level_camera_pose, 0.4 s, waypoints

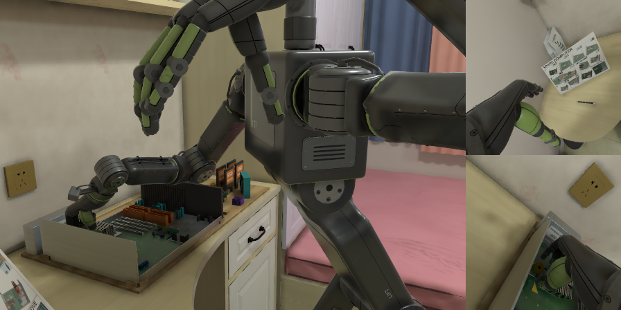R -394 473 966, 0 100 0, -89 0 45, 19, tips 11 22 124, 16 69 126, 6 43 74, -10 40 66, -21 39 59. L -17 57 373, -1 100 1, 97 0 24, 96, tips 15 12 123, 21 -106 124, 4 -106 125, -13 -107 122, -28 -104 102. Base. Camera 531, 0 25 97, 100 1 0
R402618492500600500411500545019t500500500i500500500m500500500r500500500l500500500 L496514343499600501597500524096t500500500i500500500m500500500r500500500l500500500 B500500500

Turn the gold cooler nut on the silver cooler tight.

R406618487499600500411500545016t504502500i500499500 L495515343
